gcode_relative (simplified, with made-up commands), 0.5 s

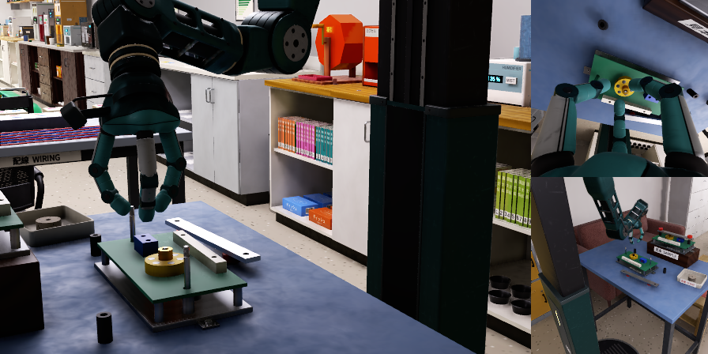R 456 203 977, 0 -1 -100, -11 -99 1, 32, tips 0 -24 151, 21 12 151, -21 12 151. Base. Camera 681 1061 1202, -40 -89 -21, -91 41 -1

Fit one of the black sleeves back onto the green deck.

G91 G1 X42.6 Y40.0 Z-4.8 A0.1 B-0.3 C-20.2 S25.8
M100 (thumb) 0.0 0.2 0.7
M100 (index) -0.1 0.2 1.0
M100 (middle) -0.1 0.2 1.1
